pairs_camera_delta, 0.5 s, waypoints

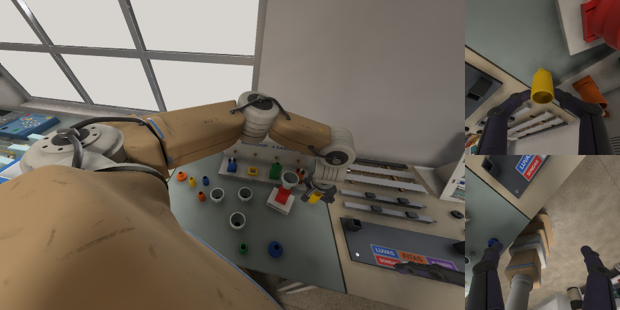R 369 269 257, -9 73 68, 45 64 -62, 126, tips 0 -74 146, 0 74 147. L 323 147 595, 31 48 82, -60 -57 56, 31, tips 0 24 145, 0 -23 146. Base. Head 48 45. Camera 608, 0 -70 -71

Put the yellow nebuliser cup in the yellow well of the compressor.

R: position x=+0 y=+0 z=+0 rotation rx=+0.0 ry=+0.0 rz=+0.0 thumb thumb_x=+0 thumb_y=+0 thumb_z=+0 index index_x=+0 index_y=+0 index_z=+0 | L: position x=-51 y=-79 z=-34 rotation rx=+0.2 ry=+3.0 rz=+3.5 grip=-15 thumb thumb_x=+0 thumb_y=-20 thumb_z=-7 index index_x=+0 index_y=+29 index_z=-13
